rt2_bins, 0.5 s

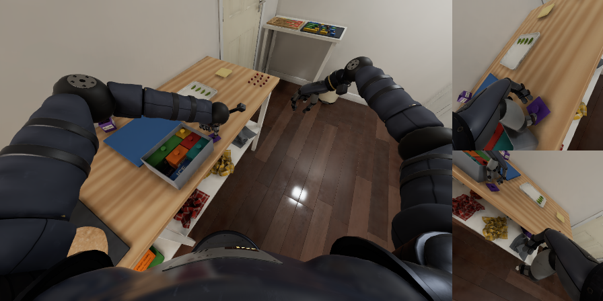R 648 -360 124, -1 1 -100, 57 82 0, 26, tips 15 26 124, 23 67 126, 7 68 125, -10 41 66, -22 39 59. L 594 35 50, 0 0 -100, -91 -42 0, 30, tips 15 -24 124, 24 -69 126, 6 -69 125, -10 -40 66, -22 -39 59. Base. Camera 122 -3 572, 57 -3 -82, -5 -100 0

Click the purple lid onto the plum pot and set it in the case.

0 128 128 128 128 128 128 185 128 128 128 128 128 128 128 128 128 128 128 128 128 128 128 128 128 117 128 128 128 175 128 128 128 128 128 128 128 128 128 128 128 128 128 128 128 128 128 128
